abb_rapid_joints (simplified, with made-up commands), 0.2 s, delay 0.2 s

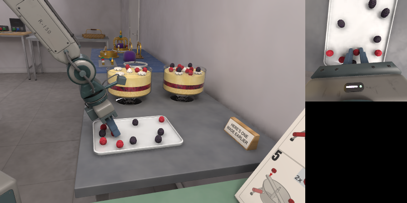R joints 26 13 -7 134 7 10 -7, 423 -236 23, 33 -22 -92, -55 -83 0, 20. Torso joints 467. Base. Camera -53 -604 360, 83 42 -37, 46 -89 4
MoveAbsJ [26.3,12.8,-7.2,133.8,7.5,10.4,-6.7], v10, fine, tool0;
g_MoveTo 20.2;
Set_torso [467.0];
Set_base [0.0,0.0,0.0];

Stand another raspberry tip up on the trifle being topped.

MoveAbsJ [18.7,8.4,-10.1,125.4,3.0,22.8,-1.7], v300, fine, tool0;
g_MoveTo 19.9;
